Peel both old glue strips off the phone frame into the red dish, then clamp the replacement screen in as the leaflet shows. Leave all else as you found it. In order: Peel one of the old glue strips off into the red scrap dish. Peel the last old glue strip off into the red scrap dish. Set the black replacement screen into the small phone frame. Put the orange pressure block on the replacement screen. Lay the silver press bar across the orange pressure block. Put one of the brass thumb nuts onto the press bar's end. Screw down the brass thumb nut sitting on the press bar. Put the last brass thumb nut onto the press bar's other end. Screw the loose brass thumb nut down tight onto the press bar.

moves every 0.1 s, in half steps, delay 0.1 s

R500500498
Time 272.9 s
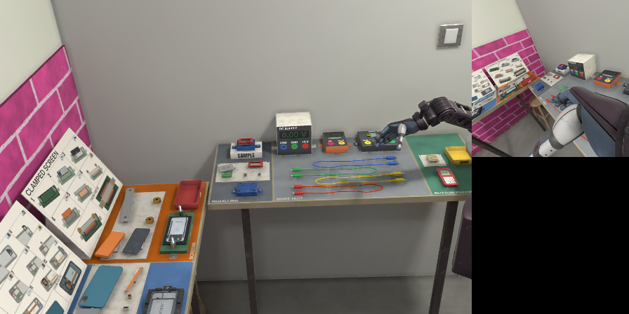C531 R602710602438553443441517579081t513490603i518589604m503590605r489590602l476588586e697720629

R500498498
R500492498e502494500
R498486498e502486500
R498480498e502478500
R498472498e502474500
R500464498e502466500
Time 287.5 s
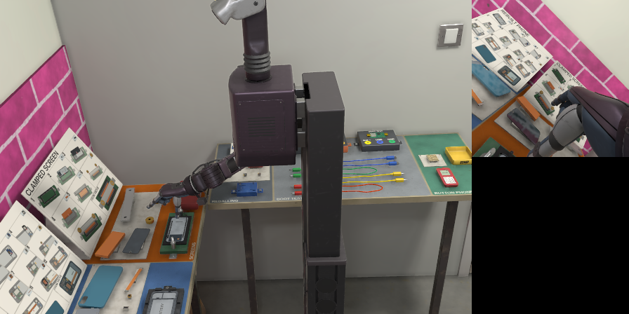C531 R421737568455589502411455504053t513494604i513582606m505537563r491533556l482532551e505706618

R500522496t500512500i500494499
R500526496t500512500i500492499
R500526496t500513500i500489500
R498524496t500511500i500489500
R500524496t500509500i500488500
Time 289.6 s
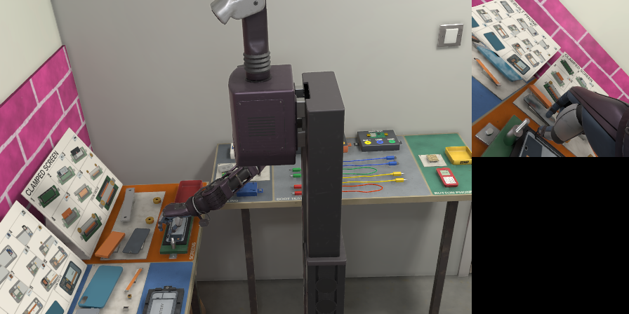C531 R421755566455589503411454505008t513525605i513554606m505537563r491534555l482533550e507709612

R500510498
R500514500500498500500
R500516500
R500516500
R500512498
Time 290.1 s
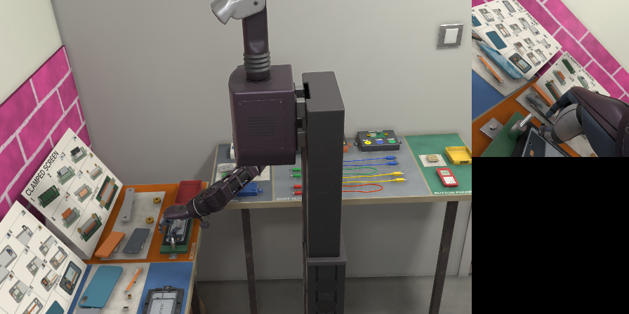C531 R421757567455589503411454505008t513525605i513554606m505537563r491534555l482533550e507709612

hold
R500502498
hold
Rt500506500i500494500
hold
Rt500506500i501493500
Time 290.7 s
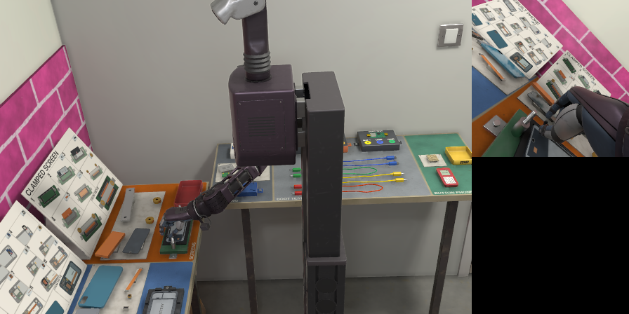C531 R421759567455589503411454505004t513527605i513552606m505537563r491534555l482533550e507709611

Rt500506500i501494500
Rt500500499i501494499
Rt500504498
Rt501509497i501492497m500500497r500500498l500501499
Rt501511497l500500498
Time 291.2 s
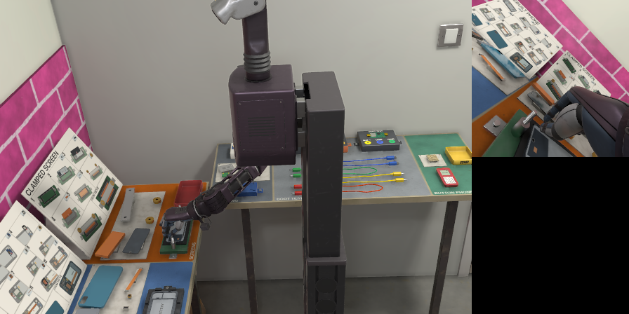C531 R422759566455589503411454505000t513530605i514546606m505537562r491534555l482533550e507709611

R500498500r500500498
R500494500t500508497i501493497m500500497r500500498l500500498
R498486502r500500498l501500498
R498478504m500500497r500500498
R500474506t501508498m500500497r500500498l500501498
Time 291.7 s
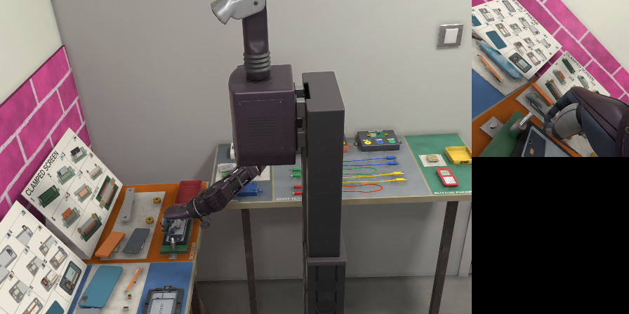C531 R421757567455589503411454505000t512531604i514546605m505537558r492534552l482533547e507709612

R500474504
R500478504t502509498m500500498r500500498
R498484502
R498492500r500501498l500501499
hold
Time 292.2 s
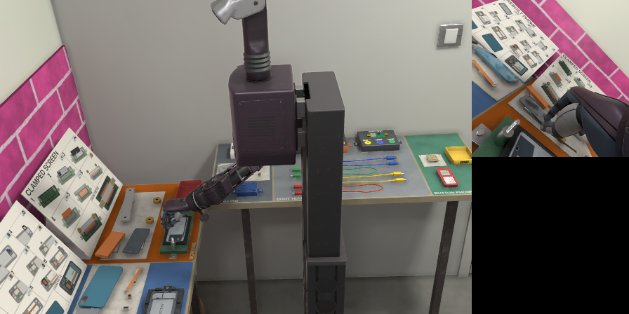C531 R422751568455589503411455505000t513532605i514546605m505537555r492534550l482534545e508708615

hold
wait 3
R503484514500500498500
R506470536500500494500
R507472564500500490500
R510482586499500486500e494446584
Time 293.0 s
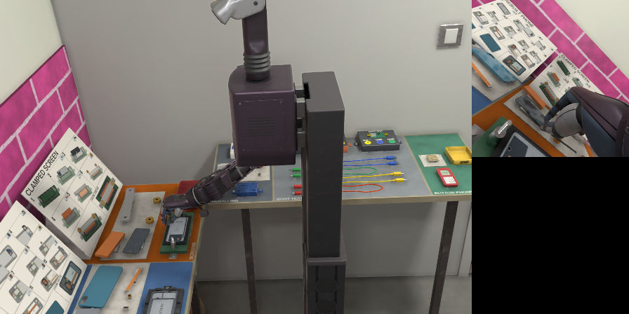C531 R422748572456590502410456505000t513532605i514546605m505537555r492535548l482535544e508706618

R511492600499500482500
R513496605501500480500
R513498605501500478500
R513500603499500480500
R511506598499500482500
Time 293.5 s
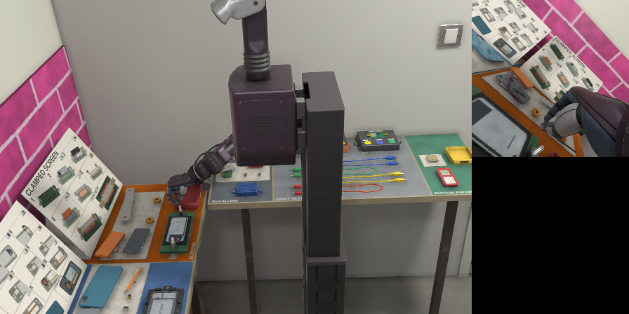C531 R426746596470595502405470505000t513532605i514546605m505537555r492535548l482535544e507689640

R510516590501500484500
R507532570501500488500
R506546550500500492500e494490506
R503556526
R501556512
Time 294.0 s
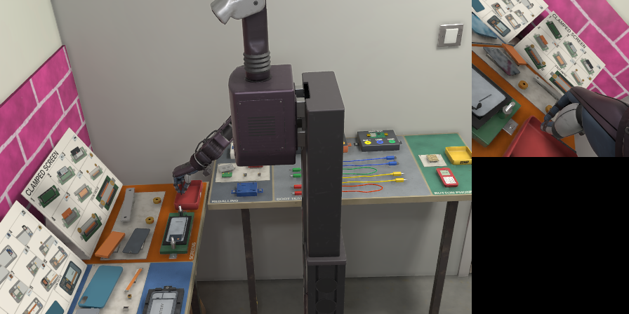C531 R429752617482598501402482505000t513532605i514546605m505537555r492535548l482535544e506677649

R500546502
R502532500502500498500
R500516498
hold
hold
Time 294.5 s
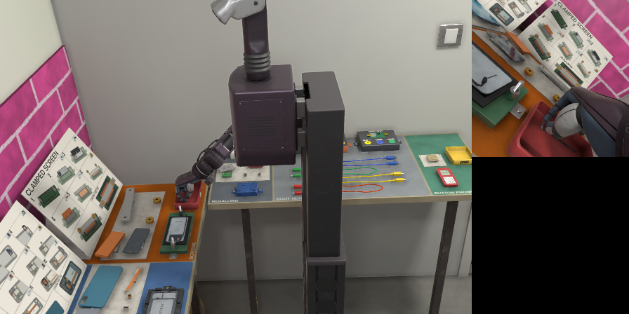C531 R430762619483599501402483505000t513532605i514546605m505537555r492535548l482535544e507683645

hold
Rt501504499i500497499
Rt500501500i500499500
Rt500498500i500502500
Rt500496500i500504500
Rt500493499i499508499m500500502r500500502l500500501
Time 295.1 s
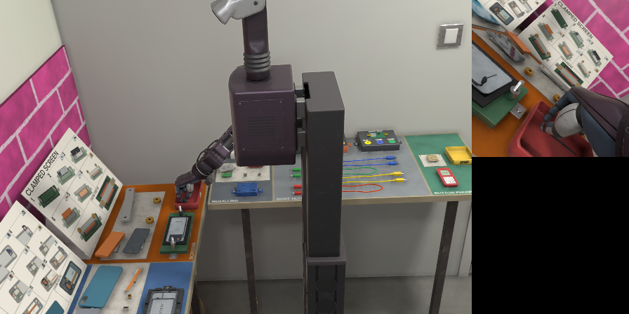C531 R430762619483599501401483505000t513530605i513547606m505537555r492535548l482535544e506683645

Ri499507500m500501503r500498503l500498502
Rt500497500i499504500m500501504r500499505l500499502
Rm500499505l501498503
R500484498r500501503
R500458498m500499503r500500502l501499502
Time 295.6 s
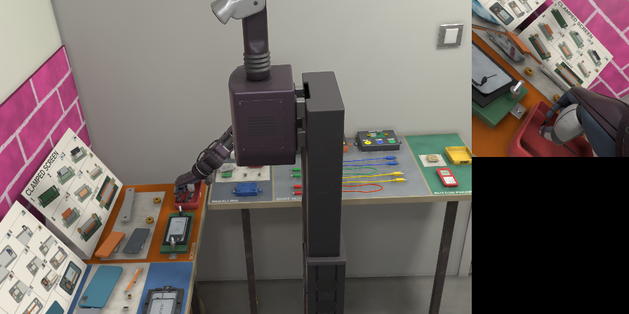C531 R430762619483599501401483505010t512524605i513554605m505537559r492534553l482533547e506683645

R503442486500500506500
R508442462501500512500r500500501l500500501
R515456433501500520500m500500501
R521474409501500528500l500500501e546548460
R523492399501500530500
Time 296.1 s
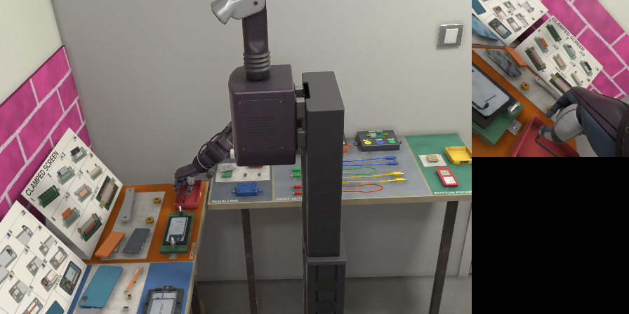C531 R431751612476597502403476505009t512524605i513554605m505536562r492534555l482532549e510680646

R521506405499500530500l500501501
R516516427499500522500
R512522453501500514500
R503522478
R500518492500500502500
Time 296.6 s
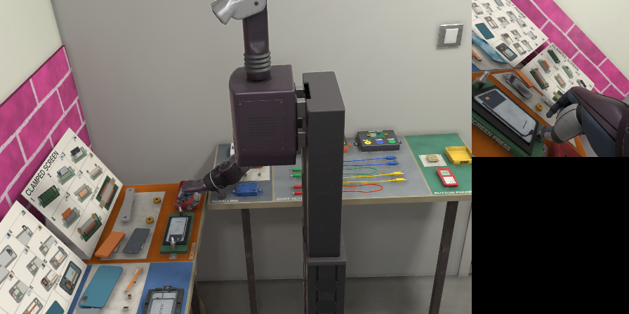C531 R435752592456590502410456504009t513524605i513554605m505536562r492534555l482533550e522694630

R498512498
hold
R500502498
hold
hold
hold
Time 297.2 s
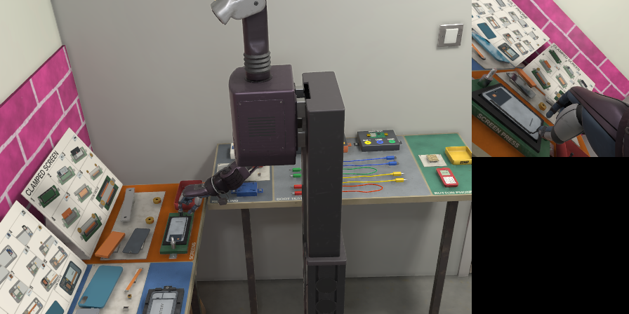C531 R435754591455589502411455504009t513524605i513554605m505536562r492534555l482533550e522696628

R498504498
R498510498
R498514498
R500516498
R500516500
R500512498
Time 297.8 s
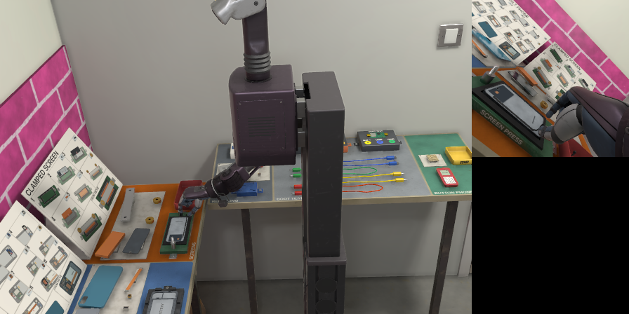C531 R435757591455589502411455504009t513524605i513554605m505536562r492534555l482533550e522697626

R498506498
hold
hold
Rt500507499i500496500
R500500498500500502500
